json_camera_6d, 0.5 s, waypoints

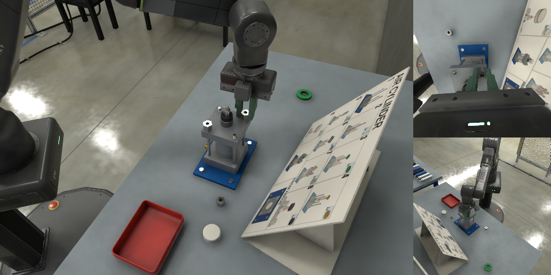R 93 -59 710, 4 65 76, 92 26 -28, 18. Base. Camera 660, -4 -65 -76
{"arm": {"position": [0.093, -0.059, 0.710], "rotation": [0.383, -0.709, 0.592, 0.923, 0.263, -0.282], "gripper": 0.018}, "base": [0.000, 0.000, 0.000]}

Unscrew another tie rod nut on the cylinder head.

{"arm": {"position": [0.093, -0.058, 0.710], "rotation": [-0.707, -0.515, 0.484, 0.706, -0.555, 0.440], "gripper": 0.000}, "base": [0.000, 0.000, 0.000]}
